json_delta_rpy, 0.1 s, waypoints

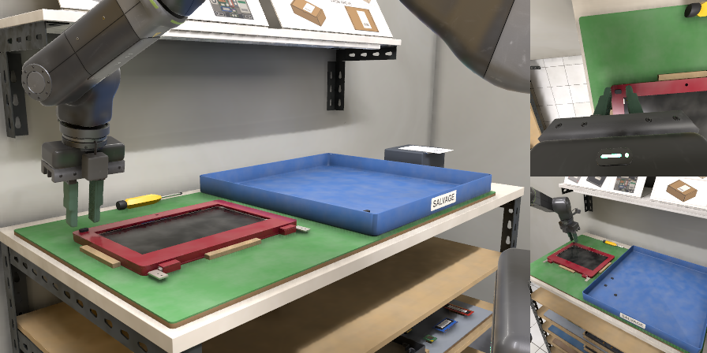R 767 -46 848, 20 -8 -98, -35 -94 0, 26. Base. Camera 179 532 1064, 42 -89 -20, -91 -42 0

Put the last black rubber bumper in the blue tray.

{"arm": {"position": {"x": 0.7, "y": 0.9, "z": -0.2}, "rotation": {"roll": 0.5, "pitch": 0.2, "yaw": 0.0}}, "base": {"forward": -0.4, "left": -0.3, "turn_left": 0.0}}
